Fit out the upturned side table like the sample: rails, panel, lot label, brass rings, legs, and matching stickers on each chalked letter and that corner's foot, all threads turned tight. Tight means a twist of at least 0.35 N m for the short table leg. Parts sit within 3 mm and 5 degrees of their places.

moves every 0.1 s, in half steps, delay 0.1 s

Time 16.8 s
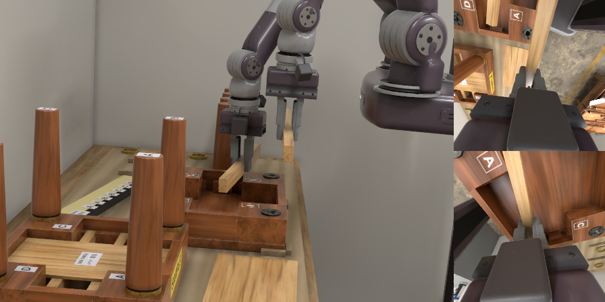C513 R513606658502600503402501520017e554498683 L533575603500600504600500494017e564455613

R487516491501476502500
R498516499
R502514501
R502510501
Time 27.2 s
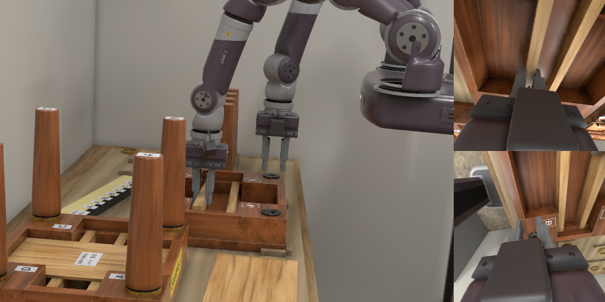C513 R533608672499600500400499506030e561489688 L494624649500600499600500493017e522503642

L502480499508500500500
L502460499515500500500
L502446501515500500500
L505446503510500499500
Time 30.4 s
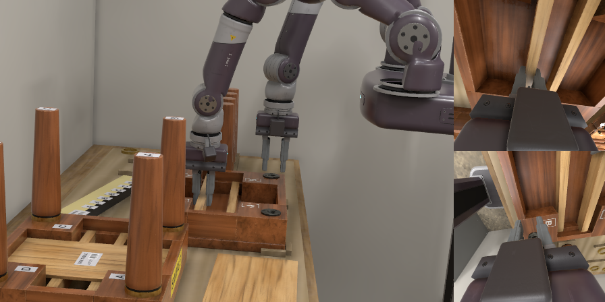C513 R533608672499600501400499506030e561489688 L494624649501600508600499494017e522503639

hold
L502506499
L500514500
L501518502
L502516501
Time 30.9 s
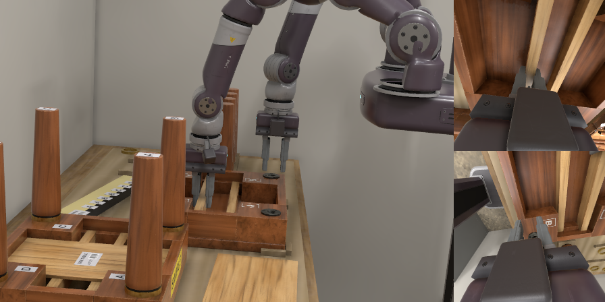C513 R533608672499600501400499506030e561489688 L494625649501600508600499494017e522504639

L502512501
L502508501500500500513
hold
L502500499
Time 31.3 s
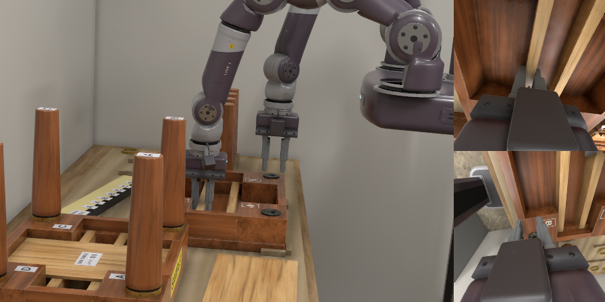C513 R533608672499600501400499506030e561489688 L494628650501600509600499494029e521507639

hold
L502496501
L502484501
R501498496500506500519 L502470499
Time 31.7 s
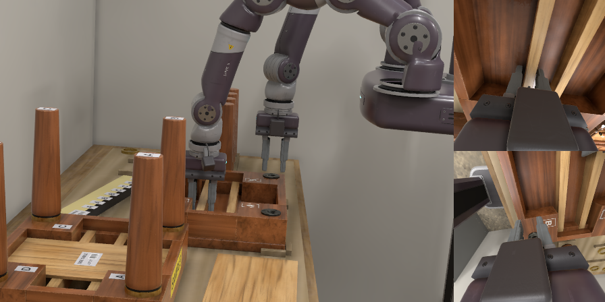C513 R533608672499600501400499506030e561489688 L494629649501600508600499494030e521507639

R495496472498530501500 L503454497
R490494447498558501521 L504440491500496500525
R486494433498572499500 L513428472501474498500
R486494431495574497519 L524428450501448496538
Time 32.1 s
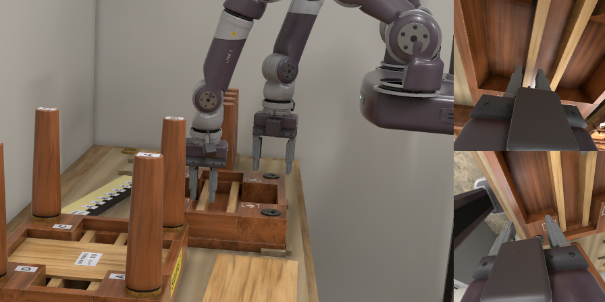C513 R532607667500600500404500527070e561490685 L494620649501600508600500495039e523499638

R486492431496574499500 L532446425500436494500
R486492431496576499506e500508485 L536470410501434489516e505464434
R486492431493576498500 L536488401501436487500
R486494433493574498500 L531498399501440487500
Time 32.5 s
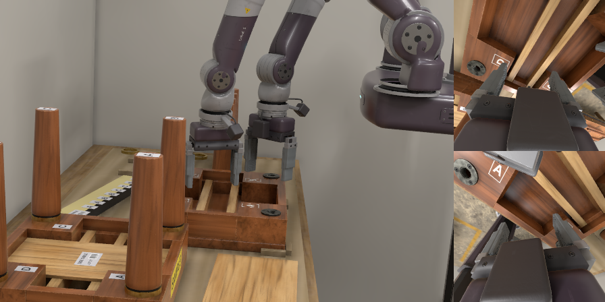C513 R528606652500600497431502573094e561493679 L499609634501600510594495535092e527488627

R484494434493574498500 L529506397499442490500
R486492433493576498500 L528508395499442490500
R486492433493576498500 L527514398499444490500
R487492435494572500500 L523522399498444492500
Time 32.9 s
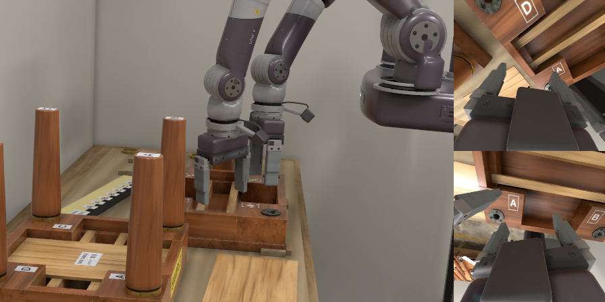C513 R525605638500600493479506598094e561497673 L504609613505599512570488570092e528487611

R489494449496558499500 L521532401497444495500
R493494465496540499500 L521540408495446495500
R498496484496520499500 L516538427493458498500
L511530449492470500500
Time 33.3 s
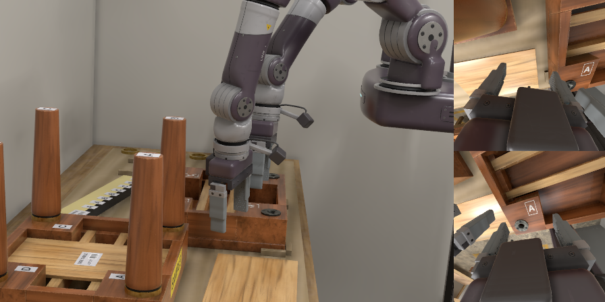C513 R522604627497600491521509597094e561501668 L508616592504599513537486592092e530493595

R503498503500502500500 L508516475494484500500
hold
hold
hold
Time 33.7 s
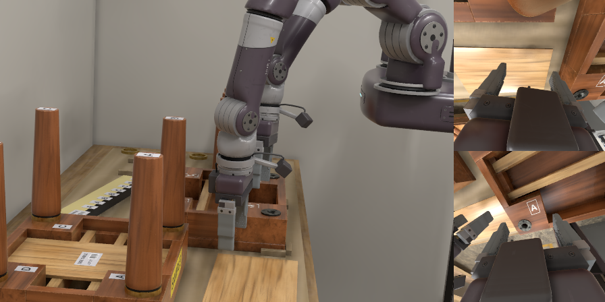C513 R522604626497599490525510596094e561501668 L510620585503599510524489597092e530497591

B499501501
B497509510
B494522525
B490534538
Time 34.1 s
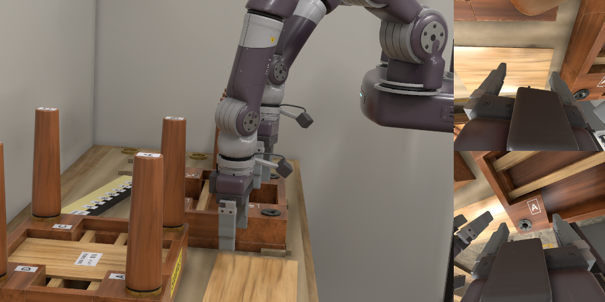C513 R523604624497599490524510597094e562501666 L511620584503599510523490597092e531497589

B488538543
B489534538
B494522525
hold
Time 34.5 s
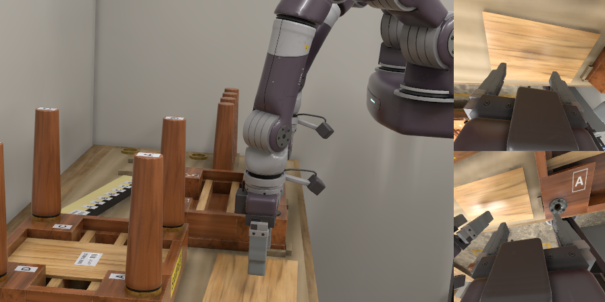C513 R530604597498600491513509599094e564501645 L523621555502599511512489599092e542497565

hold
hold
hold
hold
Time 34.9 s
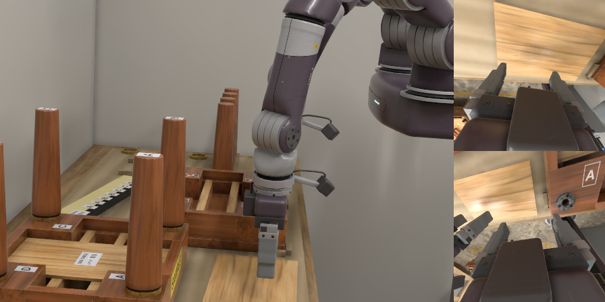C513 R531604597499599490511511599094e564500643 L524619555502600510510490599092e543497562

hold
hold
hold
hold
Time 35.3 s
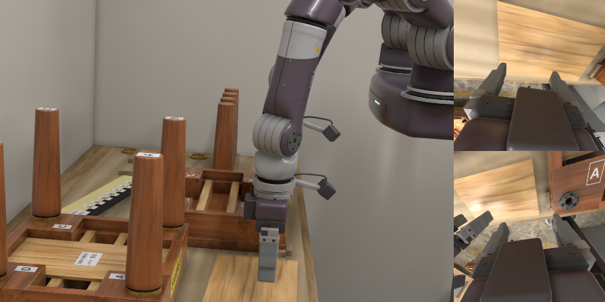C513 R531604594498600490511510599094e564501642 L525620553502599511510489599092e544497562

hold
R486528485 L482510480
R471556470 L465520462
R464576474 L465522464
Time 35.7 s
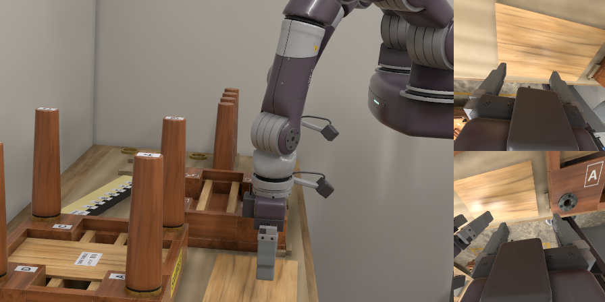C513 R530605594498599490511510599094e563503642 L523621552502599510511490599092e543498561

R465576486498498501500 L475518478
R477564500 L489512490
R489544505 L498508501
R497526503 L503508503
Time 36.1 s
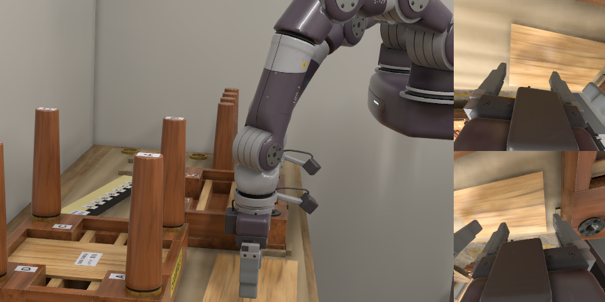C513 R523621590499600490510510599094e559522639 L517625546502599511510489599092e542505559

R501516502 L503508503
R500510500 L502504499
R500508500
hold
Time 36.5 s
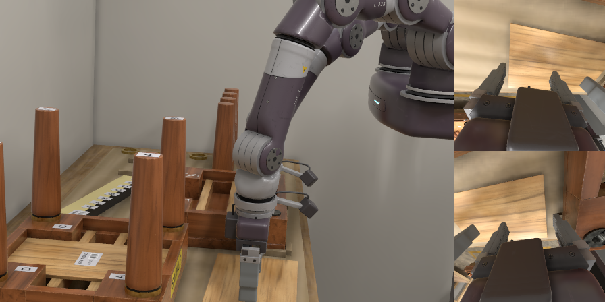C513 R522625591499599490510510599094e559526639 L517627546502599510510489599092e541507559

R503500503
L503498503
hold
hold
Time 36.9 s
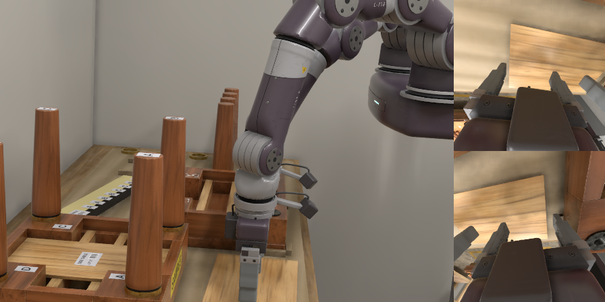C513 R522626591499599490510510599094e559527639 L517627546502599510510490599092e541507559

hold
R504514499500502500500 L502512499501500502500
R503528497 L503526497
R504532499 L503532497
R502522499 L502524499
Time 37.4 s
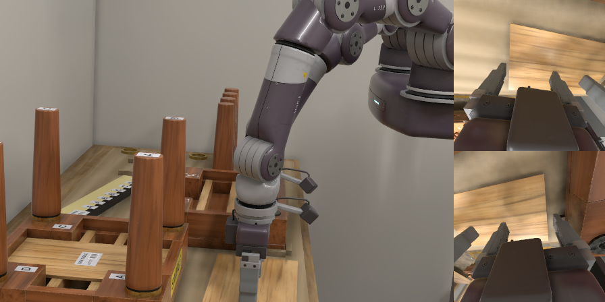C513 R523629590499599490511510599094e559531639 L518630546502599511511489599092e541510558

R502514499 L503514503
R502508499 L502506506
R500502492 L503500512
R501498487 L505498517
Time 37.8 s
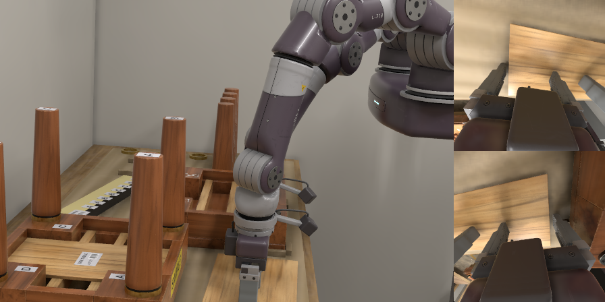C513 R522633589499599490511510599094e559535639 L517634546501599511510489599092e541513558

R501496487 L504498515
R501496489 L504498515
R501492487 L506496515
R499482490 L508488516
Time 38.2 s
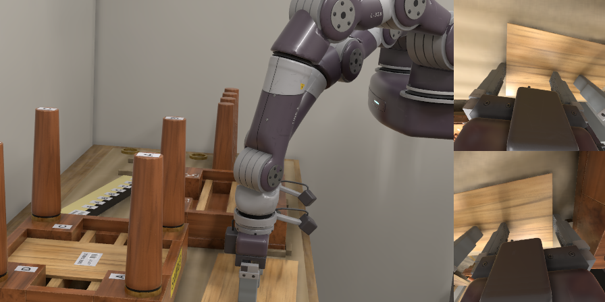C513 R522634588499600492511508599094e559539639 L517634547500600509511491599094e540512559

R496458493494498502500 L509468518504498499500
R496434499494496502500 L511444524506496498500
R497412513 L512422538
R501398527 L512410553
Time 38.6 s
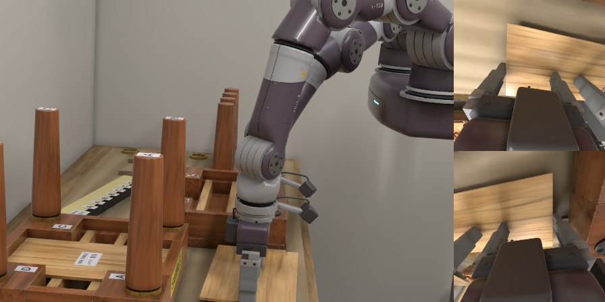C513 R522628589499600492510508599094e559531638 L517628548500600508510492599094e541506560

R506396544494506502500 L508408570506504498500
R512408559496512501500 L506418585505510497500
R515426573496516501500 L502436601505518497500
R518444582494520502500 L499452612505522497500
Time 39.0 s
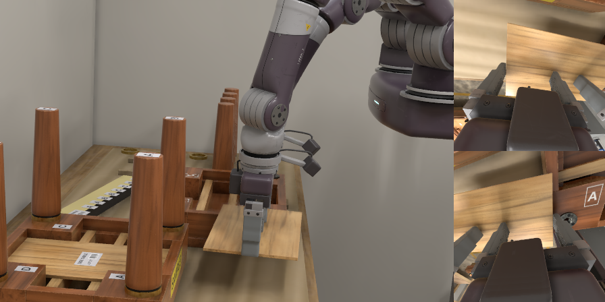C513 R524610600499600492514508599094e559507644 L517610559500600508513492599094e543489569

R517464589494524502500 L496470619505522497500
R514480591494524502500 L493486622505522497500
R507492589496522501500 L489500621506522498500
R499502589496520501500 L484508620506522498500
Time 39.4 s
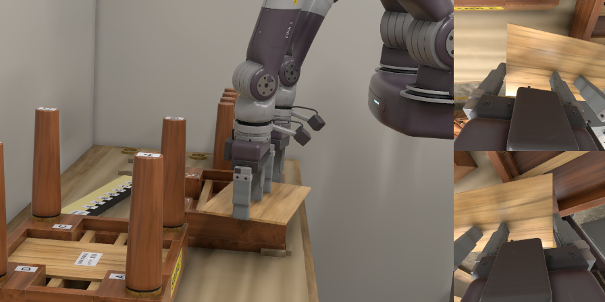C513 R528603620497600491529509595094e561492655 L515603581502600507528493596094e541481585

R488508588497520503500 L479512617505520497500
R479508586497518503500 L473514615505518497500
R471506584497516503500 L466514613505516497500
R466506583497516503500 L461512612506514498500
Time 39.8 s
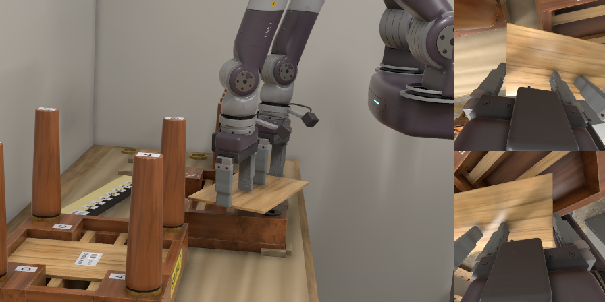C513 R527605640497600492542509590094e558488665 L509605603504600507542492591094e536484600

R462504583497516505500 L457510611506514498500
R460502581497516505500 L455508609504516499500
R459502579499516504500 L454508607504518499500
R462504574499518504500 L457508603506518498500
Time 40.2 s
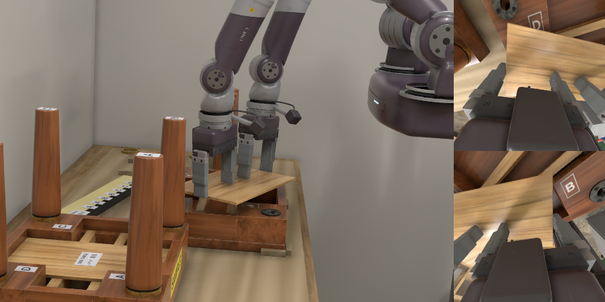C513 R521607658496600492552509585094e553489676 L499607624505600506552492585094e533491614

R469508556497518505500 L466510583506516498500
R478510535497514503500 L479514560504512499500
R485508514 L492514533504506499500
R490506501499502504500 L502512516
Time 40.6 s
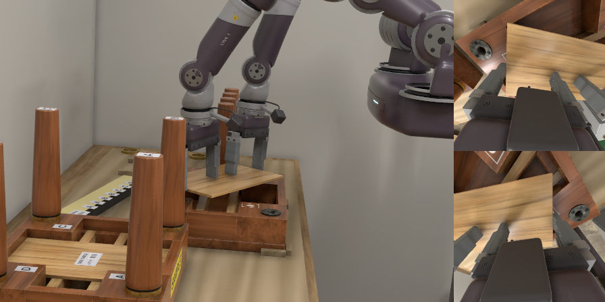C513 R516610672495600492562509578094e550491684 L490610640506600506561492579094e530499624

R494504493 L508510508
R494502493 L510506506
R492498494 L508504506503500497500
hold
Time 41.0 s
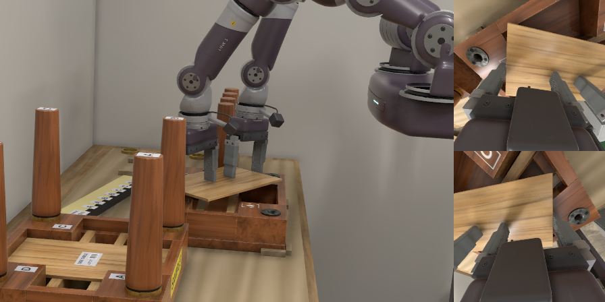C513 R516612672495600493562508578094e549493684 L489612641505600507562492578094e530501624

hold
hold
R492502492 L511508503503498497500
R490510492499498504500 L511516501503496497500
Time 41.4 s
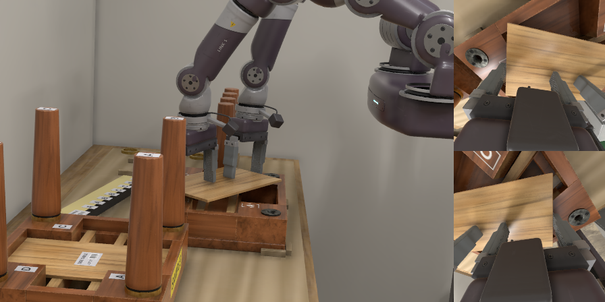C513 R515612672495600493562509578094e549493684 L489612641505600507562491578094e530501624

R490512492 L509518502
R490508494 L507514504
R498502499 L504506501
R501494504 L503500495
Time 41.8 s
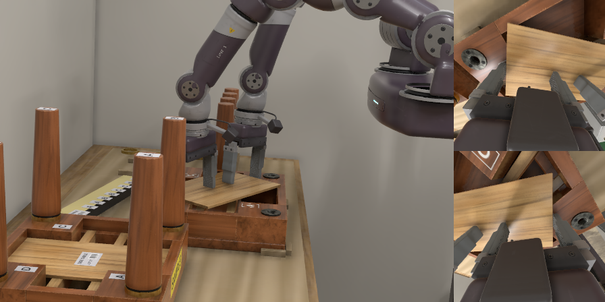C513 R515615672495600494562508578094e547495683 L489616640506600507561491579094e529504624

R506492509 L498496492
R511490510 L495490489
R508476506 L496476493
R503464503500496500487 L501464496500496500489
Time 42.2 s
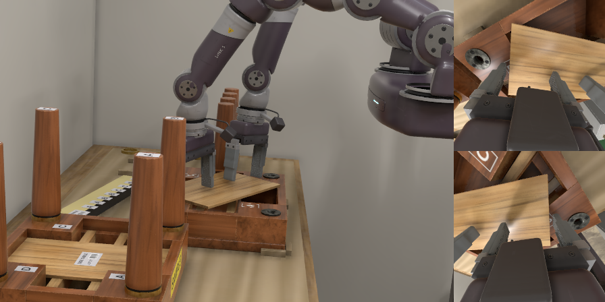C513 R516614674493600493561510578094e548494684 L488614639507599508561489579092e528504623

R492468508500482500500 L514468492500484500500
R483480515499466498477 L527478486498468501479
R468488519501450498500 L539486481498450501500
R458490521502438499479 L547488481498438501479
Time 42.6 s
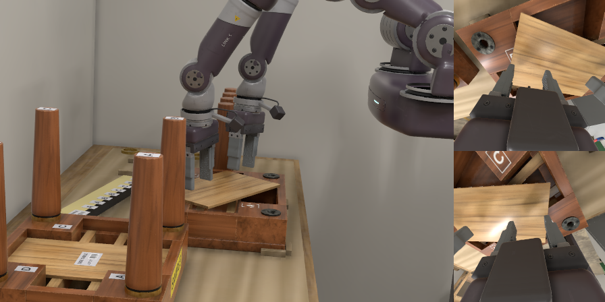C513 R513608676495600492548510587060e550490687 L492609637505600509548490587061e530498621

R453492517502434499500 L554492486498432501500
R452494513502432501480 L558494491498432501479
R450498505502432501500 L558496499496432501500
R448500499502432501481 L557498505498434499481
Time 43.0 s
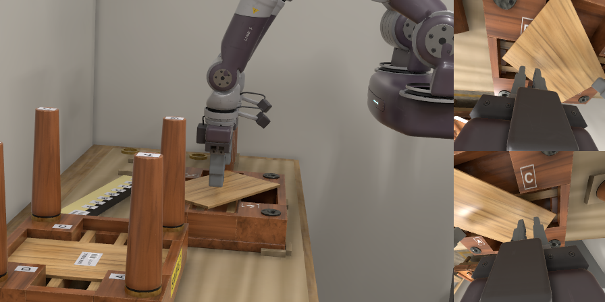C513 R503607679499600492501508600019e545494689 L502608634500600508501492600019e535490621

R450502493502432501500 L555502512498432499500
R451504486502432501500 L554504517498432499500
R453506477502432501500 L552506523498432499500
R455508473503434503500 L546506527499434498500
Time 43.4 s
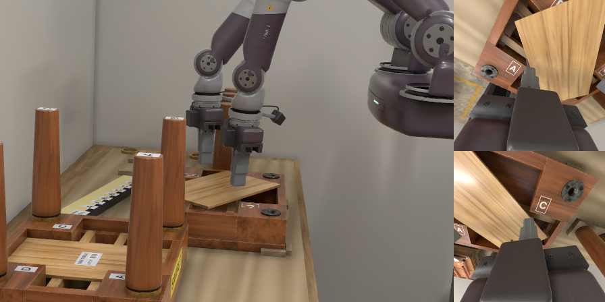C513 R492608677503600495454506588000e540501688 L513608637497600505454494589000e539486625

R464510474501446504500 L536508528499444498500
R475508478501458502500 L527508522499458498500
R486506485501474502500 L517506516499472498500
R493504489501484502500 L511504510500484500500
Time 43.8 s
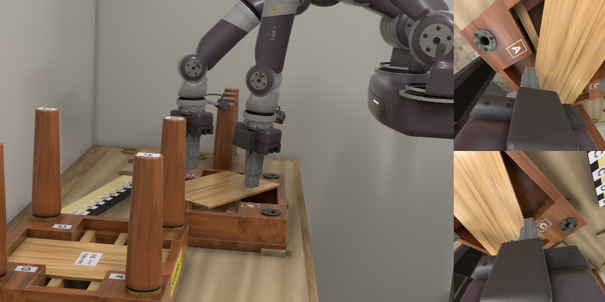C513 R485610672504600497425505566000e536509685 L520610642496600503425496566000e541486631

L505502505500494500500
hold
L502498499
hold
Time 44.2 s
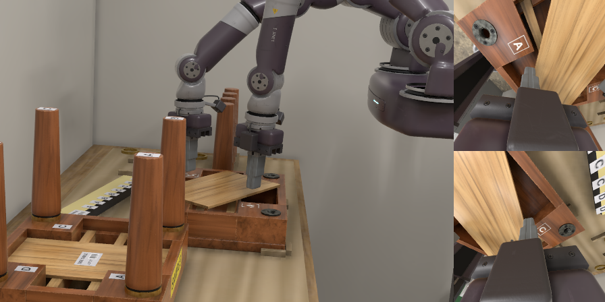C513 R484611671503600498422504562000e536510684 L521611643497600502422496563000e541486633

hold
hold
R502498499 L501498498
R501498498
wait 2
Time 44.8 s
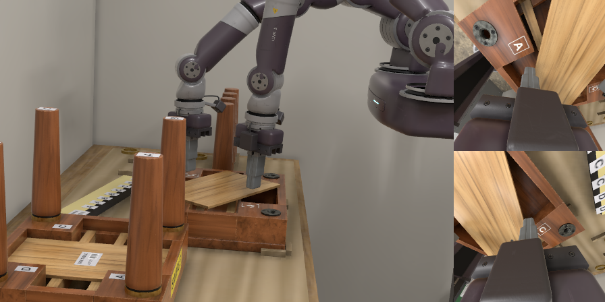C513 R484611671503600498422504563000e536510684 L521611643497600502422496563000e541486633

hold
R499514496 L502516499500498500500
R496528493498498501500 L499530498500496500500
R498532494 L499532498
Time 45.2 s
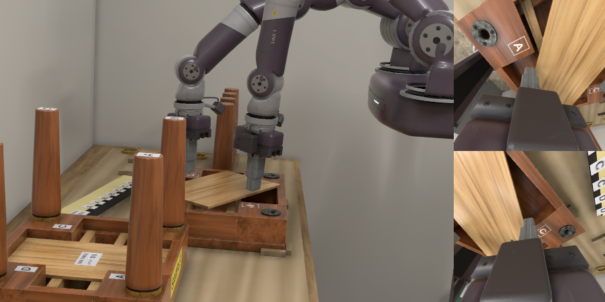C513 R484613671503600497422504563000e536511683 L521613643497600502422496562000e540487633

R499524498 L500524500
R504514499501500502500 L502514501
R506504498 L501506502
R509500495 L497502505
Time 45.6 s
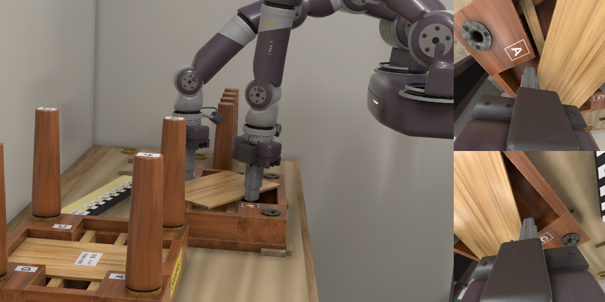C513 R483617670503600497422504562000e535516683 L520618643497600502421496562000e538492634

R511498493 L493500506
R511498493 L493498506
R509498494 L495496505502500499500
R509494495 L493492506
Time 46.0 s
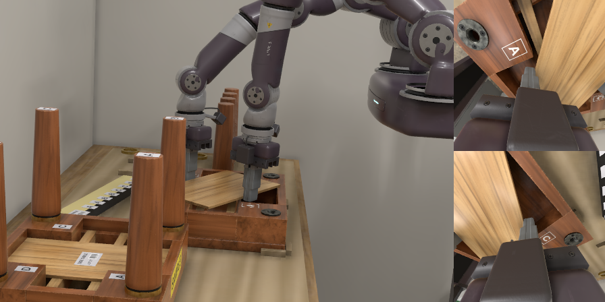C513 R484617669502600497422503562000e535515682 L520618643497600502421497561000e538493634

R509490495 L493488504
R512484499499506498500 L490482503501506504500
R515482502499512498500 L487478499501512504500
R521486509499522498500 L482482494501522504500
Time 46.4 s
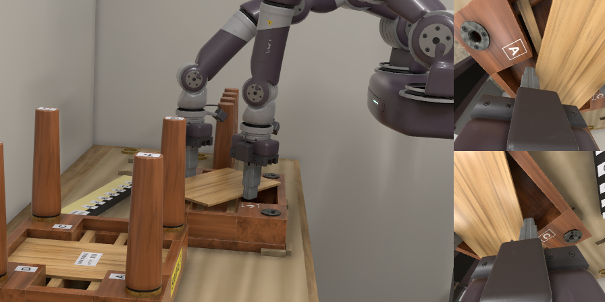C513 R485615669502600497423503564000e536513682 L519617643498600502423497563000e538492633

R524494514499532498500 L477490490503532503500
R529496515499538498500 L472494489503538505500
R531496515500538500500 L470494489503538505500
R530496513500538500500 L469494492503538505500
